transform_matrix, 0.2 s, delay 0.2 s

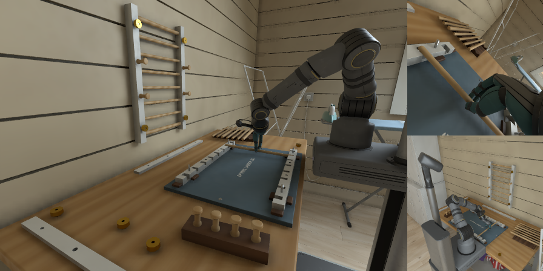R 395 74 39, 3 0 -100, 5 -100 0, 7, tips 13 30 104, 18 50 106, 4 50 105. Base. Camera 211 922 309, 45 -86 -24, -88 -47 0
matrix: 0.999 0.046 0.027 0.395 0.046 -0.999 -0.003 0.074 0.026 0.004 -1.000 0.039; gripper: 0.007; thumb: 0.013 0.030 0.104; index: 0.018 0.050 0.106; middle: 0.004 0.050 0.105
base: 0.000 0.000 0.000

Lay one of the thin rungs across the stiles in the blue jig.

matrix: 0.999 0.046 0.004 0.395 0.046 -0.999 -0.005 0.074 0.004 0.005 -1.000 0.035; gripper: 0.000; thumb: 0.014 0.043 0.100; index: 0.017 0.044 0.104; middle: 0.004 0.044 0.103
